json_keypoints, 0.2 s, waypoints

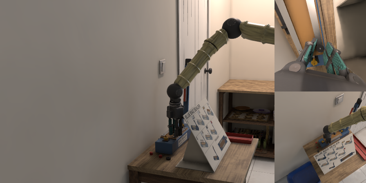R 742 -606 101, -1 0 -100, -32 95 0, 31. Base. Camera 1432 1054 691, -27 -94 -19, -96 28 -3
{"arm": {"points": [742.8, -605.6, 221.0, 750.5, -630.3, 101.0, 733.9, -581.7, 100.9]}, "base": [0.0, 0.0, 0.000]}

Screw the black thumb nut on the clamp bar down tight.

{"arm": {"points": [742.9, -606.6, 220.5, 759.8, -625.4, 100.4, 724.4, -588.3, 100.6]}}
